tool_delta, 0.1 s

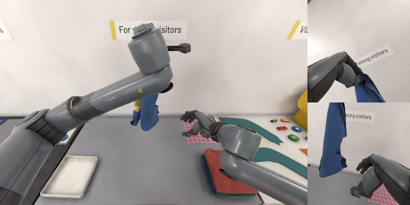R 133 384 372, -51 79 34, 13 -32 94, 52, tips 17 12 123, 27 81 125, 6 81 125, -16 81 121. L -11 98 491, 4 63 78, 23 75 -62, 0, tips 14 -39 123, 24 -51 125, 6 -53 125, -13 -48 121. Base. Head 0 35. Camera 1467, 0 57 82, 100 0 0

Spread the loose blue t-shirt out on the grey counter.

R507497506493507510499t500500500i500499500m500499500r500499500 L501496503501495496500t508465482i498523489m500511495r499499500 B500500500 E500500
